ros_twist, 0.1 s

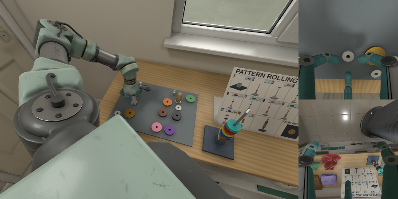R 385 -399 465, 0 0 -100, 0 100 0, 142, tips 0 -82 147, 71 41 147, -71 41 147. L 338 488 43, 0 0 -100, -45 -89 0, 43, tips 0 29 132, 26 -15 132, -26 -15 132. Base. Head 48 52. Camera 74 56 695, 40 45 -79, 74 -67 0

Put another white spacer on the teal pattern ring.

right_twist: {linear: {x: 0.000, y: 0.000, z: 0.000}, angular: {x: 0.00, y: 0.00, z: 0.00}}
right_gripper: {position: 0.142}
right_thumb: {thumb_x: 0.000, thumb_y: 0.000, thumb_z: 0.000}
right_index: {index_x: 0.000, index_y: 0.000, index_z: 0.000}
right_middle: {middle_x: 0.000, middle_y: 0.000, middle_z: 0.000}
left_twist: {linear: {x: 0.009, y: -0.009, z: -0.078}, angular: {x: 0.00, y: 0.00, z: 0.00}}
left_gripper: {position: 0.043}
left_thumb: {thumb_x: 0.000, thumb_y: 0.000, thumb_z: 0.000}
left_index: {index_x: 0.000, index_y: 0.000, index_z: 0.000}
left_middle: {middle_x: 0.000, middle_y: 0.000, middle_z: 0.000}
cmd_vel: {linear: {x: 0.000, y: 0.000}, angular: {z: 0.00}}
head: {pan: 0.00, tilt: 0.00}
